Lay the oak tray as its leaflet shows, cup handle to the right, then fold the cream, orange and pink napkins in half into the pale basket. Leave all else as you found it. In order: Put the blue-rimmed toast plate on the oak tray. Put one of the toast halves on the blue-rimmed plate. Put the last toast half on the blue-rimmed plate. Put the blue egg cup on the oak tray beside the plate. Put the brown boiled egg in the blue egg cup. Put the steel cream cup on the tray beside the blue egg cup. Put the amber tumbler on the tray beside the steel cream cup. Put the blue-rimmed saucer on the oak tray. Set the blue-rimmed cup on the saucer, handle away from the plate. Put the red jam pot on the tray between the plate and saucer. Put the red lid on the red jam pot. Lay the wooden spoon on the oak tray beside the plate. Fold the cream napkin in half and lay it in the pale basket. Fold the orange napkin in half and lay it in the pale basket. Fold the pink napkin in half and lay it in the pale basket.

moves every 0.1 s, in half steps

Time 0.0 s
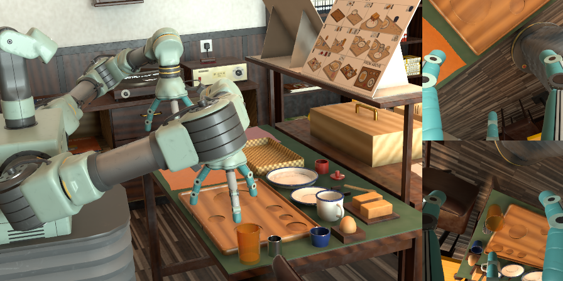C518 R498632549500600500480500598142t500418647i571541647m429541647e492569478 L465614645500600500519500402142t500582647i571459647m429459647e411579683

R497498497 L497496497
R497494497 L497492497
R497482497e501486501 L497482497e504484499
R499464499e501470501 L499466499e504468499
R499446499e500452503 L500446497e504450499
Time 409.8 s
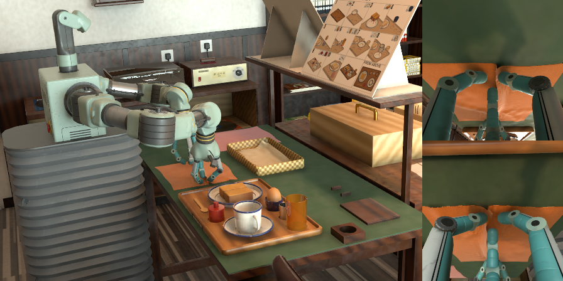C518 R483672694492597525403487521026t500480644i517510645m480512646e455605618 L469672740508597475568513572026t500520645i517490645m480489646e441628820

R504500507t500484503i514508502 L506500500t500516503i513493502
Rt500486503i512507502 L506502500t500513502i512493502
R506502506t500487503i512506502 L507502501t500513502i511494502
R506504506t500488503i510505502 L507502501t500512502i510495502
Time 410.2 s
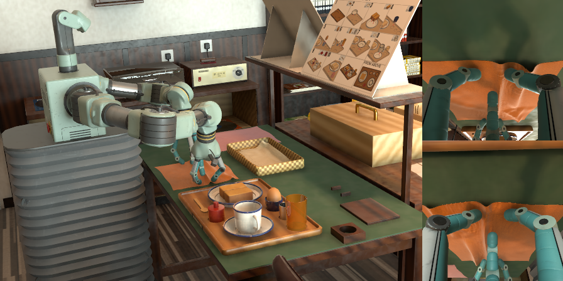C518 R484672695492597525403487521041t500472645i525515645m474515647e456605618 L470672740508597475569513572042t500529645i525485646m475486647e441627819

R506504506t500488503i509505502e510496507 L506504500
R506504506t500493502i506502502m501499500 L506504500t500502501i500501500m504502498
Rt500501500i497498500m506497498 Lt500493499i491506498m511506496
Rt500507498i490493497m511494496 Lt500486497i483511494m518510492
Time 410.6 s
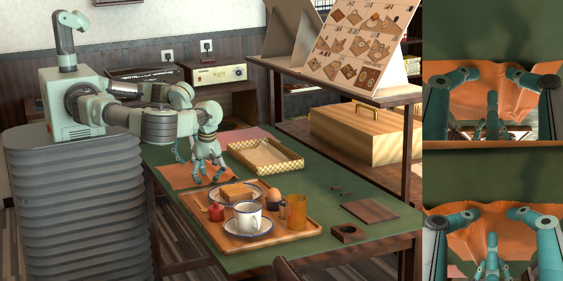C518 R485672695492597525403487521042t500471646i527517646m477513646e457604619 L471672740508597476568512572036t500529645i523486645m481489645e442627819

Rt500512496i483490494m516491493 Lt500485495i480512491m518511491
Ri485490495m512493495 Lt500504502i506497502m491495503
Rt500494503i506503503m491505503
Rt500488505 Lm483490507
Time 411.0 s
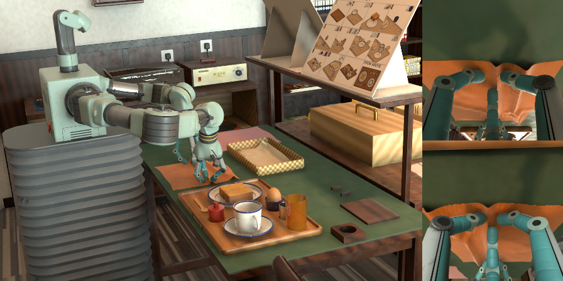C518 R485673695492597525403487521023t500480643i517510644m484509643e457605620 L471672740508597475569513572031t500523644i520488645m479488645e442628819

Rt500487505 Lt500511504
Rt500488504i507504502 Lt500509503i505497502
Rt500489503i506504502 Lt500509503i505497502
Rt500488503i507504502 Lt500510503
Rt500488503 Li505497502
Rt500487503i507504502 Lt500510502i505497502
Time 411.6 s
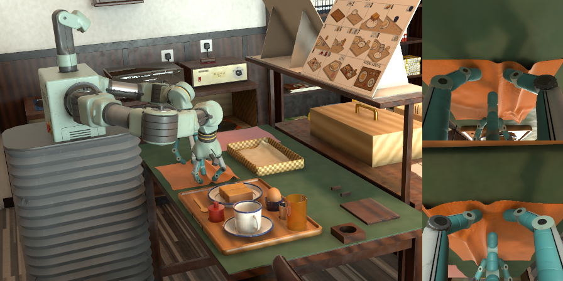C518 R485672695492597525403487521039t500473645i523514646m475514646e457604619 L471672740508597475569513572040t500527646i524486646m475485647e442627819

Lt500511502i506497502
Rt500488503i507503502 L500504503
R500504500t500488503i507503502 Li506497502
hold
Ri507503502 Lt500508503i506497502
R499500499t500488503 L497500500
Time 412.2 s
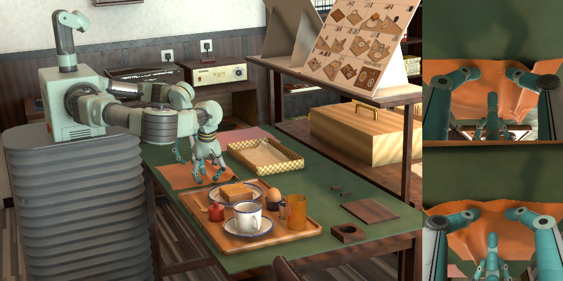C518 R485672696492597525403487521042t500471646i525514646m475514646e457604619 L471671740508597475569513572043t500530647i525486647m475485647e442627819

R493494499 L493494499i507497502
R491488497t500489503 L493488499i506497501
R493486499t500491503 L494486500t500506501
R496486499t500495502i500500501 L494486500t500503500i500499500
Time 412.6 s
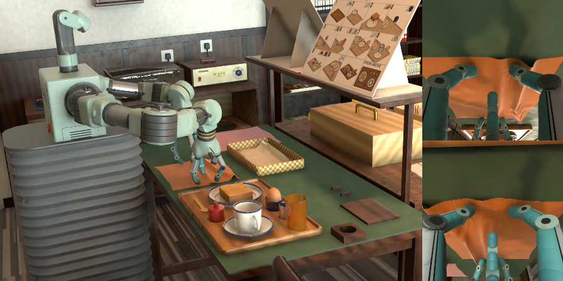C518 R484671695492597525403487521053t500460649i531517648m475514646e456604619 L471670739508597475568513572052t500537649i531483648m475485647e442626819

R496488501t500502500i496498499 L496488501t500496499i496502499
Rt500509498i495498499 Lt500493498
Rt500509497 Li496502499
Rt500507497 Lt500496499
